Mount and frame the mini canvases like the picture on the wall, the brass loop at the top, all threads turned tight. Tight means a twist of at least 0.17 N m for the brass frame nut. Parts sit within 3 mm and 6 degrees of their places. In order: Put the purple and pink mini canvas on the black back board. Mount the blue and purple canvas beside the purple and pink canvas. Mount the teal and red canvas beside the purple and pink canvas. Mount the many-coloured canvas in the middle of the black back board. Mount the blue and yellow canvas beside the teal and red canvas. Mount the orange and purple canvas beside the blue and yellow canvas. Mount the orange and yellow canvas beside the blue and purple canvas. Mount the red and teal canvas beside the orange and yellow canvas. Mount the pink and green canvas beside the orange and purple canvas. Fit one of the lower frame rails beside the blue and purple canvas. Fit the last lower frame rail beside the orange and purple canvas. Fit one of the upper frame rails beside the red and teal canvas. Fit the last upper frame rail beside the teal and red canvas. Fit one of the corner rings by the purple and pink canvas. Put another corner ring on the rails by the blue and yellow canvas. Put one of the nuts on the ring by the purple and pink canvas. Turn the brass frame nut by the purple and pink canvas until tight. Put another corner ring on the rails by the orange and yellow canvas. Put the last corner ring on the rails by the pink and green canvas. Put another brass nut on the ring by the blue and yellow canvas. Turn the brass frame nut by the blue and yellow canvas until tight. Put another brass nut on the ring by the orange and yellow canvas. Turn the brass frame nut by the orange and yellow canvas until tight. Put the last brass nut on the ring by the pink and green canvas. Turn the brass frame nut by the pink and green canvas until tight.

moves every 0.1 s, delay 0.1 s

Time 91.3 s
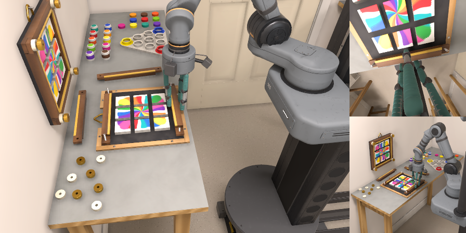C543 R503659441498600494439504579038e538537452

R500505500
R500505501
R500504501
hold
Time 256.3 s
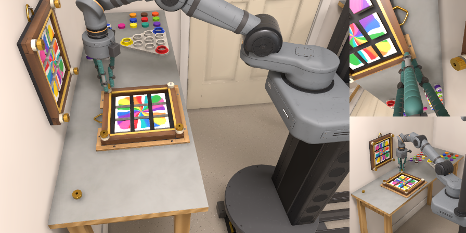C543 R440656463498600502412499452022e499570453

hold
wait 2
R499500499
R499498499
R499497499
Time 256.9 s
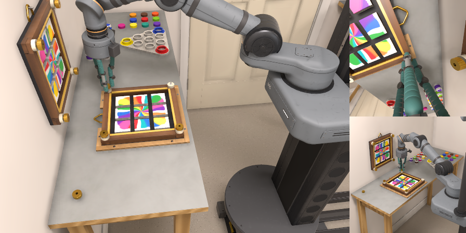C543 R440656463498600502412499452022e499570453

R499497499499500499500
R500499499499500498500
R500502501
R500503501
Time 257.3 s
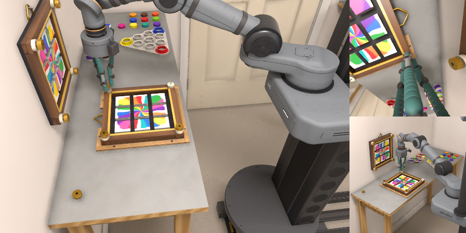C543 R440655462500600501412501452022e498572453

R500505500
R500500500
hold
hold
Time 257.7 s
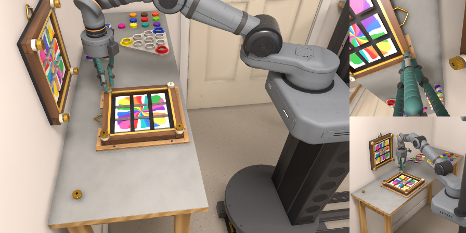C543 R440655463500600501412500452022e498572453

R500500500
hold
hold
hold
R501501500
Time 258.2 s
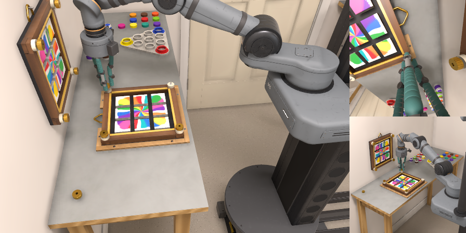C543 R440655463500600501412501452022e498572453

R501502500
R500502500
R499503500
R499503500
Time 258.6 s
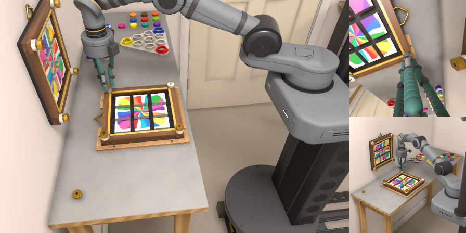C543 R440656463500600501412501452022e498572454

R500503500
hold
hold
hold
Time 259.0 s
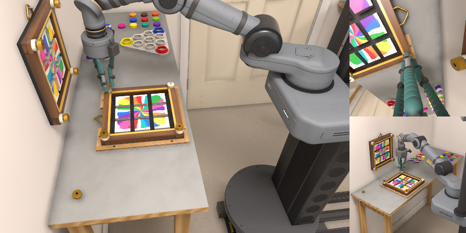C543 R440656463500600501412500452022e498572454

hold
R500503499
hold
R499503499
R498503500
R499503501
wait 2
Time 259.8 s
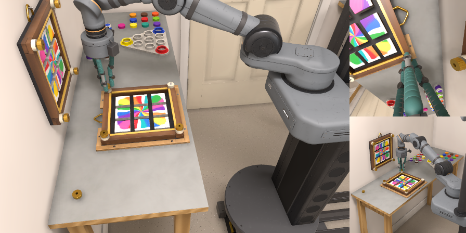C543 R440656463500600501412500452022e498572454

R500503501
R501503501
hold
R502503500
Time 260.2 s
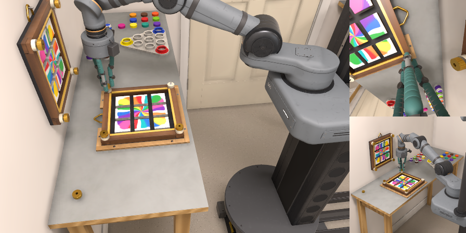C543 R440656463499600501412500452022e498571454

hold
R501503499
R501503498
hold
